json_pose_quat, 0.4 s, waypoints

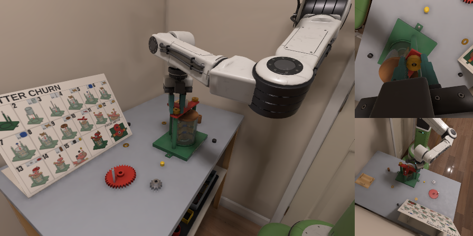R 669 210 196, 0 0 -100, 73 68 0, 28. Base. Camera 359 724 472, 45 -76 -46, -84 -53 6
{"arm": {"position": [0.669, 0.210, 0.196], "rotation": [0.001, -0.398, -0.917, 0.002], "gripper": 0.028}, "base": [0.000, 0.000, 0.000]}

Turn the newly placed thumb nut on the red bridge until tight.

{"arm": {"rotation": [0.001, -0.400, -0.917, 0.002], "gripper": 0.000}}
